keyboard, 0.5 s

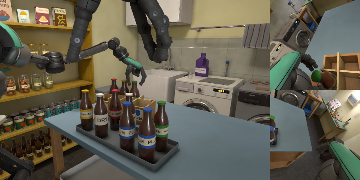R -27 13 261, 0 100 0, 97 0 25, 96, tips 15 -12 123, 21 106 124, 4 106 125, -13 107 122, -28 104 102. L 3 193 905, 0 100 0, -99 0 -15, 44, tips 14 -17 125, 21 -76 125, 4 -76 125, -10 -43 56, -22 -42 51. Base. Camera 368, 0 25 97, 100 -1 0

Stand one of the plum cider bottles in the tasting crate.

L> a3 r36 s31 e2 x1 thumb 1 -1 0 index 3 1 0 middle 2 0 0 ring 0 3 10 little 0 2 8
